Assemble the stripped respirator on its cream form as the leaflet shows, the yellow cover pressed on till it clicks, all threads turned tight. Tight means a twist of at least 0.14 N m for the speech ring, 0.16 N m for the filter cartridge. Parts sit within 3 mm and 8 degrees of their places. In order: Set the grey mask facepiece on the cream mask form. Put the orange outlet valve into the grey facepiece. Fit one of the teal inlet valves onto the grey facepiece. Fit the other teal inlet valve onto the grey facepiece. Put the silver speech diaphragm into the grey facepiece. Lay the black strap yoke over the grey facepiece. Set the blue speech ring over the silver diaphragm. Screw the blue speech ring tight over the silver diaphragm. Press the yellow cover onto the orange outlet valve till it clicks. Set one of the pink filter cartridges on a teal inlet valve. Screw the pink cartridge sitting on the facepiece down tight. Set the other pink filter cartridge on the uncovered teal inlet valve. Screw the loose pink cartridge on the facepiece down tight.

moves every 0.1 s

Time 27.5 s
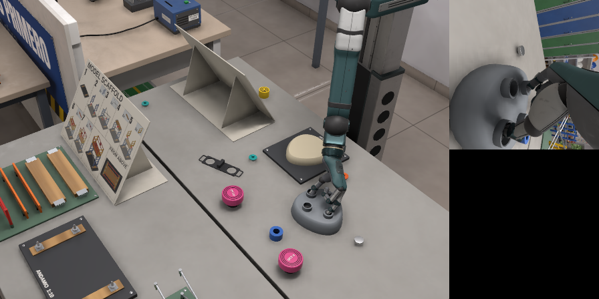C542 R573806539448582474545500411047t514504625i514589625m506544573e592684619

Rt501505500i501493500m500500497
Rm500500497
hold
Rm500500497
R500501500501502497500
R500500499503506493500
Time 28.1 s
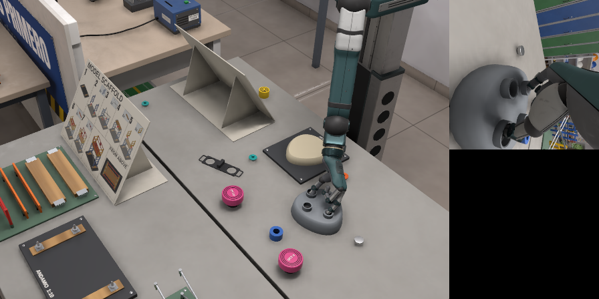C542 R573806539449582475544500410046t514505624i515588625m506544568e592684619

R499500499505509490500t502506500m500501498
R498500499505511489500
R498500499504511489500
R497501499504512489500
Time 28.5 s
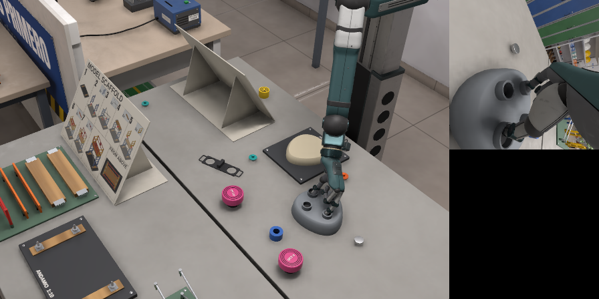C542 R573806539459590486532500405046t514505624i515588625m506545566e591682619

R497501499503513489500
R497501500503513489500
R497501500502513489500
R497501500501513490500
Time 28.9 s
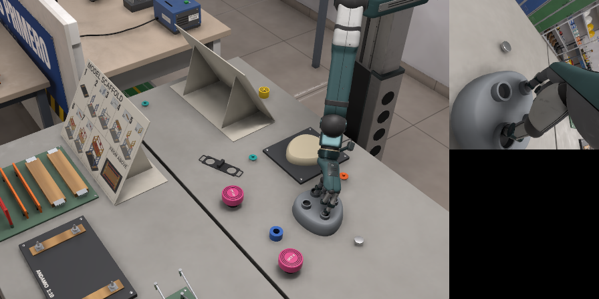C542 R573806539474597497512500401046t513505624i515588625m506545566e590683619

R497501501501513490500
R497501501501514490500
R497501500500514490500t504506500i500494500
R498502500499514490500
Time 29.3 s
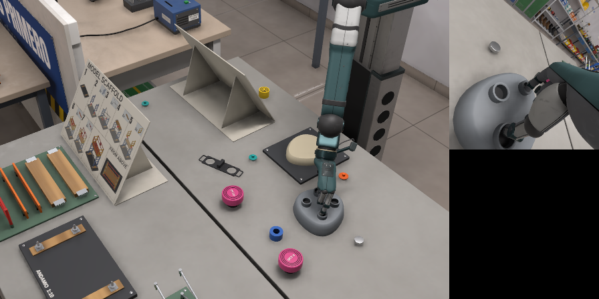C542 R573806539489599501492500400046t514505624i515588625m506545566e589683619

R498502501499514490500
R497501501499513491500
R497501501498513491500
R498501501497514491500t501506501
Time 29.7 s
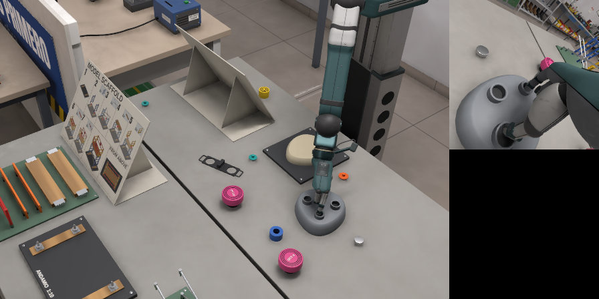C542 R573806539503600499472500404046t516505624i515587625m506545566e588683619

R498501502497514490500
R497502502497514491500
R497502501496513491500
R498502502495513491500
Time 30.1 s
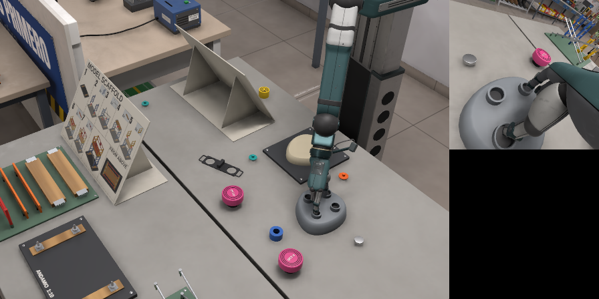C542 R573806539515599493456501410046t515505625i515587625m506545566e587683620

R498502502494513491500
R498503502493513491500
R498503502493513491500
R498503503493512492500
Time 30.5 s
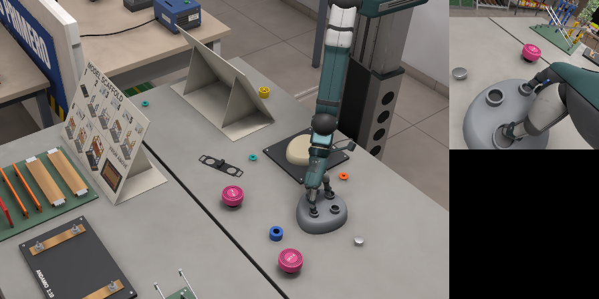C542 R573806539525595481439500421046t516505625i515587625m506545566e586683620

R498503502494509494500
Rt500506500
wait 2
Rt499511500i500490501
R499501501t500518499i501483500
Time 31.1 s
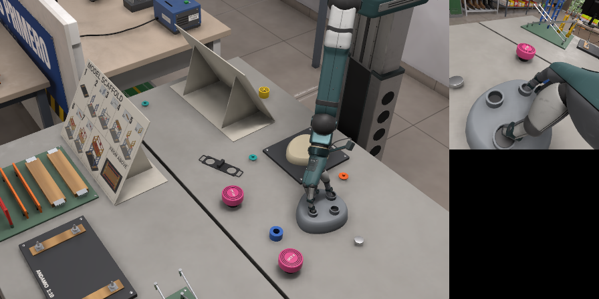C542 R573806539530592473432500427046t516505625i515587625m506545566e586683620

R499493501t500521499i501481499m500500498
R500484502
R499475508m500500498
R499473518501501500500m500500498
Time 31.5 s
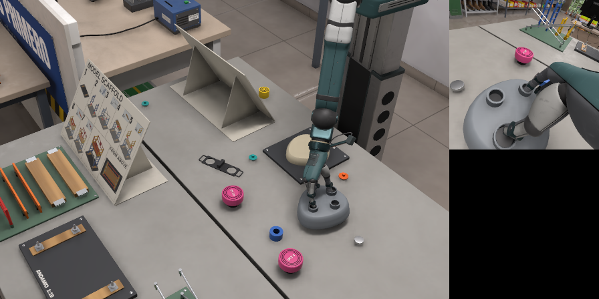C542 R573800541529592472431500427044t515506625i515586626m506545564e585676619

R498485532501502499500
R496497543501503499500
R496493548500504500500
R498483548500503500500
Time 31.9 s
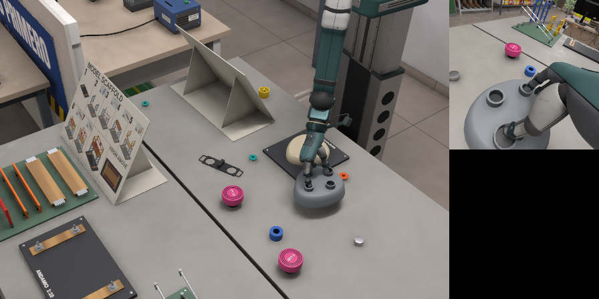C542 R571795558529592472428501430044t515506625i515586626m506545563e582664620

R498482549501504500500
R498487550501504500500
R498494551500504500500
R499498552500505500500
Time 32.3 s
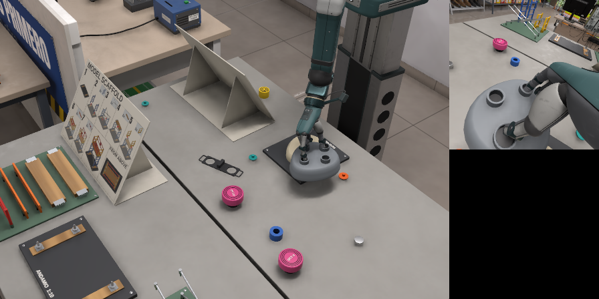C542 R570789577527592470425501434044t515506625i515586626m506545563e578654623

R500498552500505500500
R500497549500505500500
R500498544500505500500
R501501537500504500500
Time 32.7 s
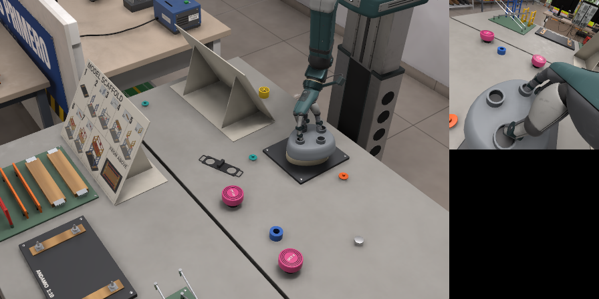C542 R570788599525591468420500440044t515506625i515586626m506545563e572654625

R500509525500503500500
R500515513
R500511505
hold
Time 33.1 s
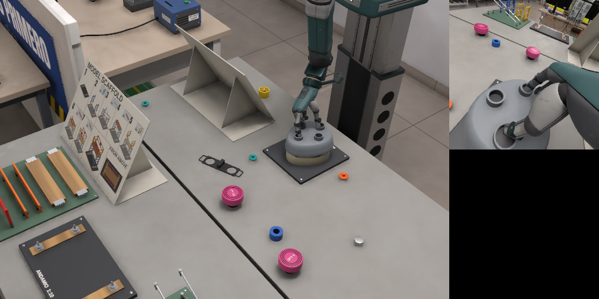C542 R570792608523591467418500443044t515506625i515586626m506545563e569660625

hold
hold
R499505499501500500500
R498511499502499500500
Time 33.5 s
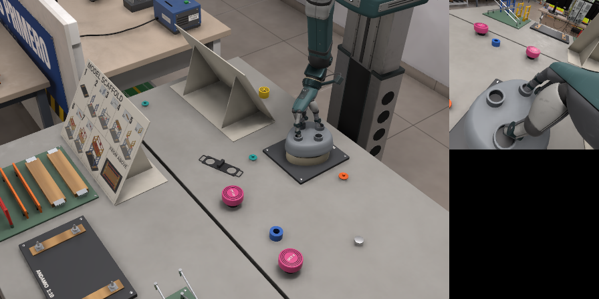C542 R570793608523592467418501443044t515506625i515586626m506545563e569661625

R499513499502499500500
R500513500
R500512501
R500511500
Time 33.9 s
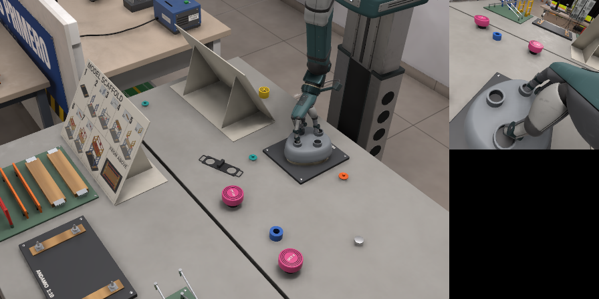C542 R569799608524592469418502442044t515506625i515586626m506545563e569666625

R500508500
R501505499
R501504499
R501504500
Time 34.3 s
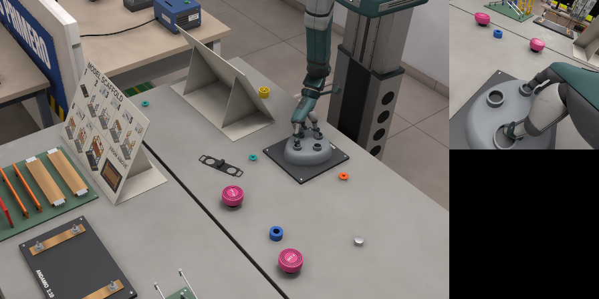C542 R570802608524592469419502442044t515506625i515586626m506545563e569669625

hold
hold
R501501500
hold
R500500500500500500500
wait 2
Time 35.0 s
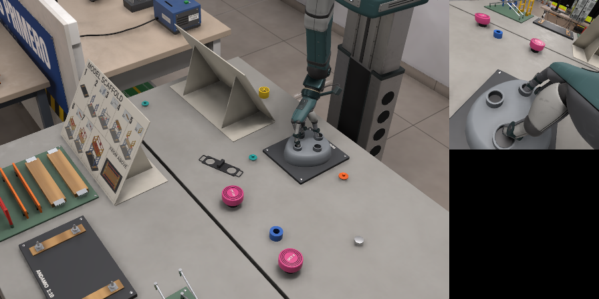C542 R570803608523592469419501442044t515506625i515586626m506545563e569670625

hold
R500500500500500500500
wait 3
Rt501519499i501483499
Rt500509500i500492500
R500500500501500499500t500499500i500501500
R501501500t500498500i500502500
R501501500t500497500i500503500
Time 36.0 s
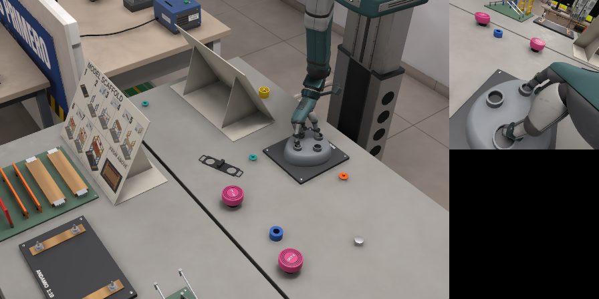C542 R570803608524592469419501442047t515504625i516588625m506545563e569669625

hold
Ri500502500
Rt500501500
Rt500501500
R500500499
Ri499502500
R500497500
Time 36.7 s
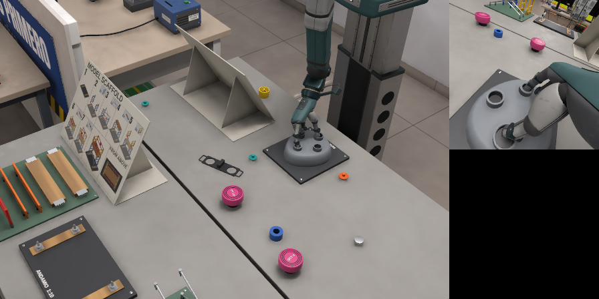C542 R570803608524592469419502442049t515503625i515590626m506545563e569669625

R500493501
R499488501499500500500i500501500m500500501
R500484500t500499500m500499505
R500480500m500500506
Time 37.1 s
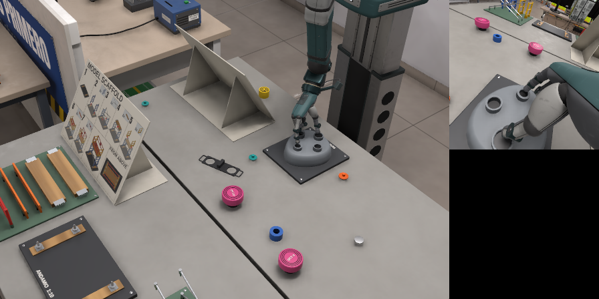C542 R570797608524592469419501442050t515503625i515591626m506544566e569665625

R500479500m500500506
R500485500t500499500m500500506
R500494500m500499505
hold
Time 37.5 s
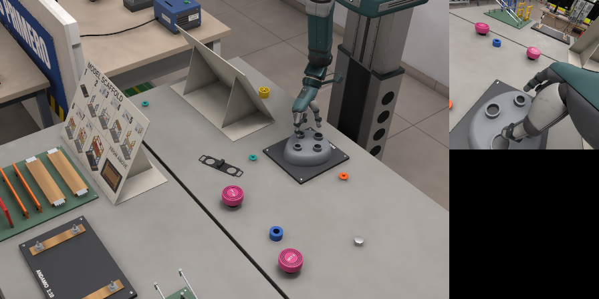C542 R570791608524592469419501442050t515502625i515591626m506543573e569658625

R500500500m500500502
hold
Rt500499500i501501500m500500502
Rt500496500i503505500m499501514
Rt500491500i505510500m499512534
Rt500488499i506509500m499542547
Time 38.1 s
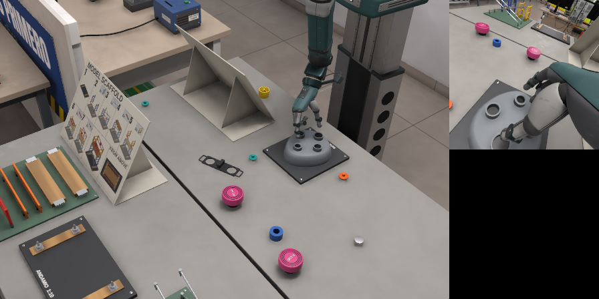C542 R570791608524592469419501442054t515500625i517595626m506543582e570658625

Rt500490498i506509498m501555535
Rm501550517
Ri502503499m501528502
hold
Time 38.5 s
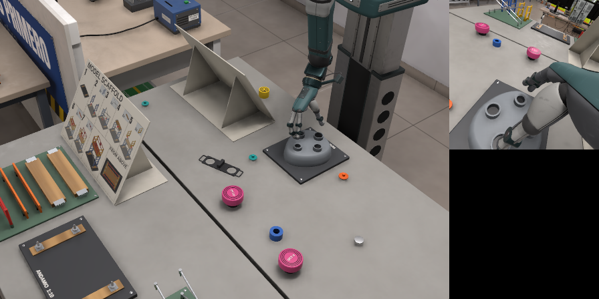C542 R570791608524592469419501442096t515488623i523602625m506602626e570658625

hold
hold
Rm500501500
R500499500t500508501i500496500m500495500
R501491499500499500500t500517501i500488500m500487500
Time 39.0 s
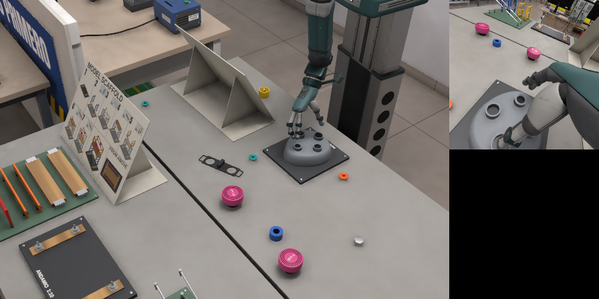C542 R570791608524592469419501442095t515492624i523601626m506603625e570658625

R502483498501498501500t500516501
R507489493502494503500t500513500m500488500
R513501486503489504500t500513500i500491499m500488500
R517511482503486506500t500514500i500487500m500488500
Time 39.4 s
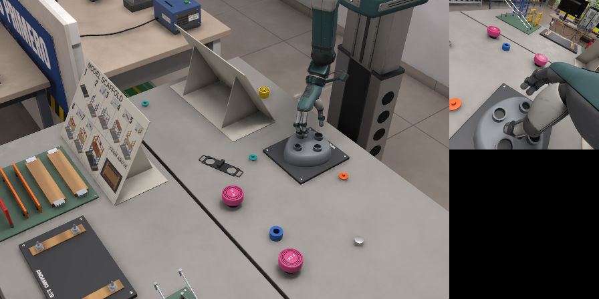C542 R573788603522594474426499432062t515511624i523588625m506587625e573653625

R518516481503485506500t500514500i500487500m500488500
R519513481504485506500t500510500i500488500m500488500
R519507481504484506500t500509500i500488500m500488500
R520506481504484507500t500508500i500489500m500488500
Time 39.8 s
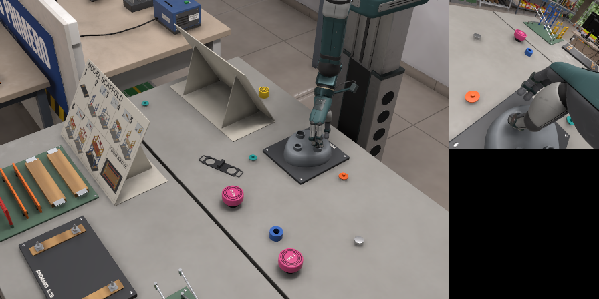C542 R581794596517597485444497417033t515524624i523571625m506572625e581656621

R520509481503485506500t500501500i500499500m500499500
R520512481503485506500t501514497i499494499m500493498
R520514481503485507500t500501500i500499500m500499500
R520512481503485507500t501515496i499491498m500491498
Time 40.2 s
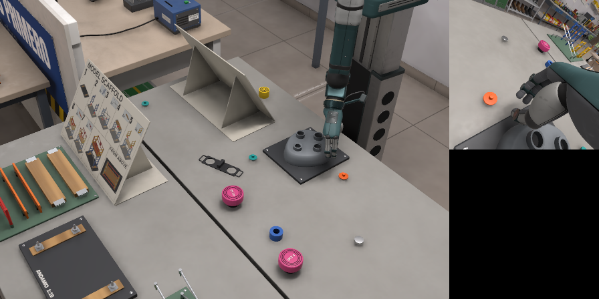C542 R590799588510599493466497406020t515531623i523566625m506566624e589660618

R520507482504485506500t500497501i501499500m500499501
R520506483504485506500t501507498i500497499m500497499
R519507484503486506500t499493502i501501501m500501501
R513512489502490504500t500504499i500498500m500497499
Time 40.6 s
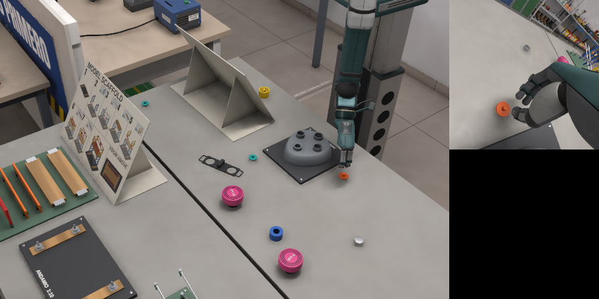C542 R597803581501600500487500401015t516534623i523564625m506563624e597662617

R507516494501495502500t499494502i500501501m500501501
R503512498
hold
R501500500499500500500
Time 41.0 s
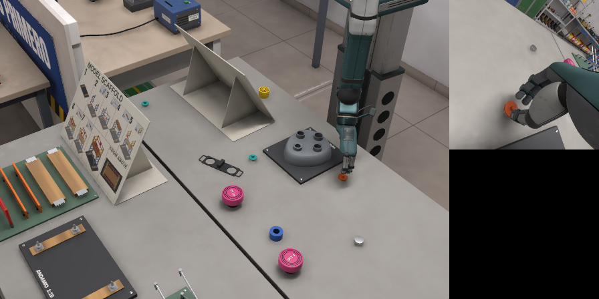C542 R598807580500600500489500401019t515530624i523564625m506564625e598666616

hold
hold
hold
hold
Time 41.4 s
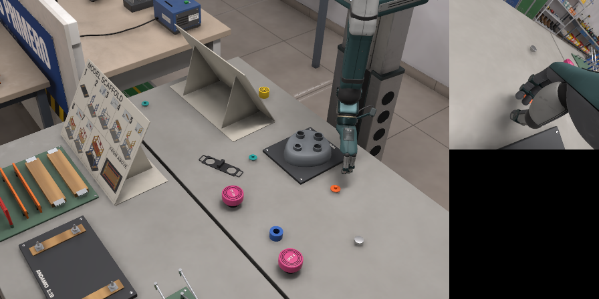C542 R598807580500600500489500401020t515530625i523564625m506564625e598666616

hold
hold
R499491500
R498484499
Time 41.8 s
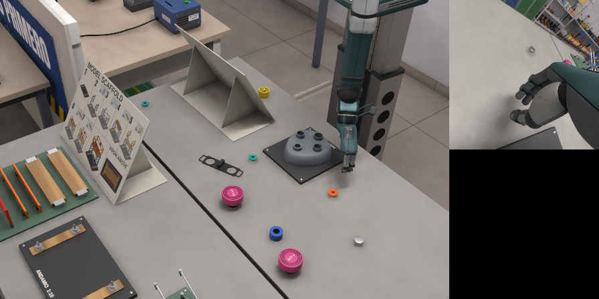C542 R598804579500600500489500401020t515529625i523564625m506564625e598665616

R495490493500501500500
R491500485500502500500
R485503476500503500500
R481502471501503500500
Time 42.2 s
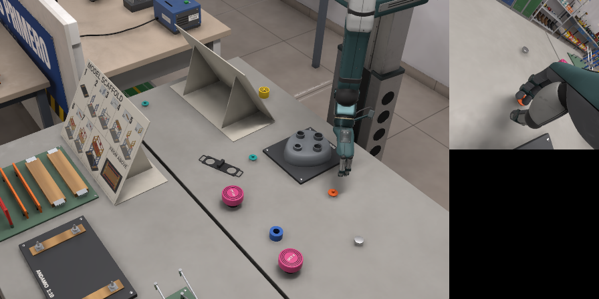C542 R593804571500600500486500401020t515529625i523564625m506564625e596664617

R482498472500503500500
R485498477
R491506486500501500500
R496513495500501500500
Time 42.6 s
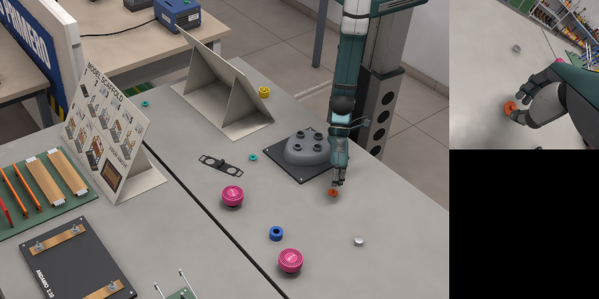C542 R588805563500600501483501401020t515529625i523564625m506564625e593667617

R498510499
hold
hold
hold
R498502496
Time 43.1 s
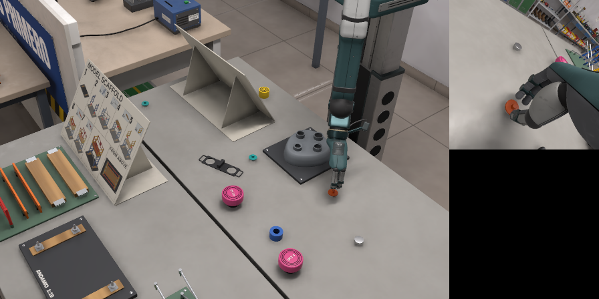C542 R588807563500600500483500401020t515529625i523564625m506564625e593670617

R496505493
R496509494
R497512496
R499511498
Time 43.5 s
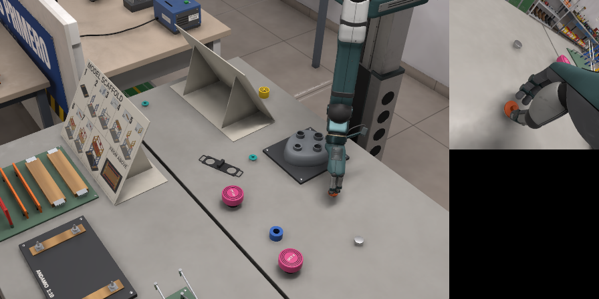C542 R586811560500600500483500401020t515529625i523564625m506564625e593675617

R500509500
R500505500
hold
hold
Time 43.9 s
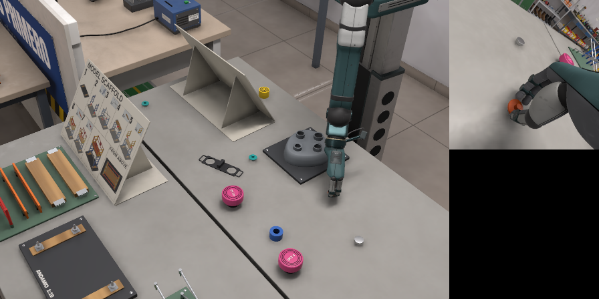C542 R586813560500600500483500401020t515529625i523564625m506564625e593677618

hold
Rt500506500i500496500m500496500
hold
Rt500506500i500495500m500495500
Rt500505500i500495500m500495500
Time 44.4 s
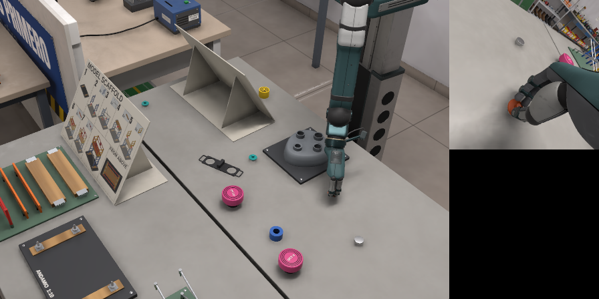C542 R586813560500600500483500401010t515535625i523560625m506559625e593677618

Rt500505500i500495500m500495500
Rt500505500i500495500m500495500
Rt500505500i500495500m500495500
Rt500503499i500499500m500499500
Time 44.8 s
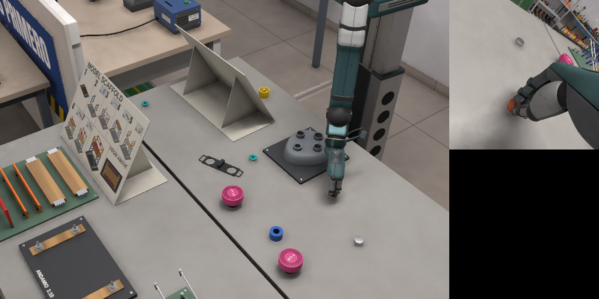C542 R586813560500600500483500401002t515538625i524556626m506555626e593677618

Rt501506498i500498499m500499499
hold
hold
Rt500504499m500498499
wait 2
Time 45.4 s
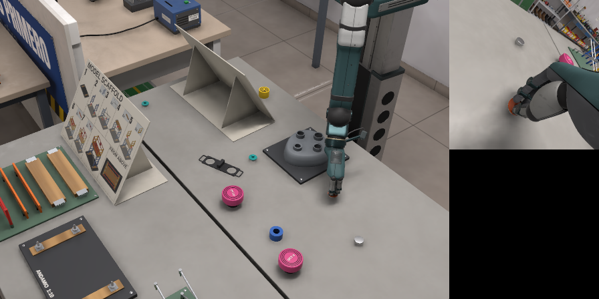C542 R586813560500600500483500401002t515539625i524556626m506556625e593677618

R500492501
R500484503
R499479510500501500500
R498477520500502500500
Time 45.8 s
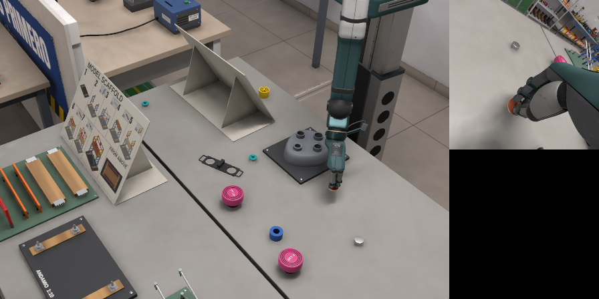C542 R586806563500600500482500402002t515539625i524556626m506556625e592671617

R497480532500503499500
R496484542500504499500
R496480544500503500500
R496475543500503500500
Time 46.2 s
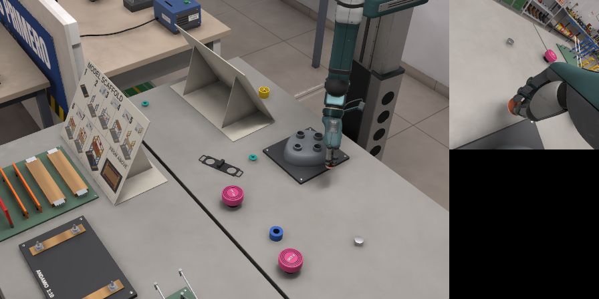C542 R585797581500600499477499403002t515539625i524556626m506556625e589659618

R496476545501504499500
R496480547501504499500
R494487548500504500500
R493492548500505500500
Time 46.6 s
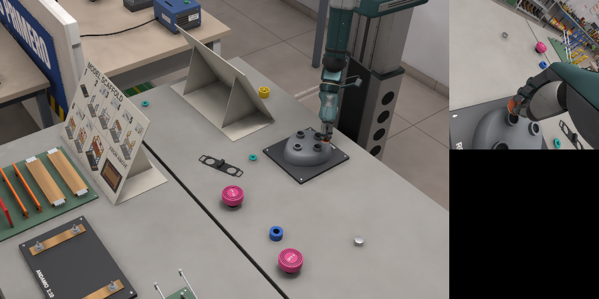C542 R583789601501600499471499404002t515539625i524556626m506556625e585649621

R493495543501504500500
R495498536501503501500
R496508524501502500500
R497515512501502500500
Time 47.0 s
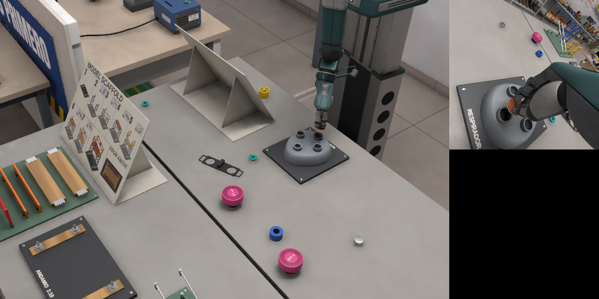C542 R581790615500600500466500406002t515539625i524556626m506556625e580651622

R498511504
R500504501
hold
hold
